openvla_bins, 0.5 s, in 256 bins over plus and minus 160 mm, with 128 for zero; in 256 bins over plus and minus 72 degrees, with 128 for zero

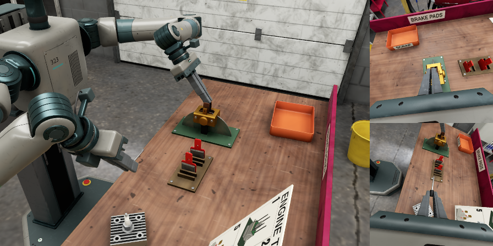R -134 103 758, 37 43 82, 90 5 -43, 11. L 80 -83 1121, 54 80 27, -39 52 -76, 3. Base. Camera 695, 0 -83 -56

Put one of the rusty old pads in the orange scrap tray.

129 128 128 128 128 128 0 128 95 105 128 128 128 0 128 128 128
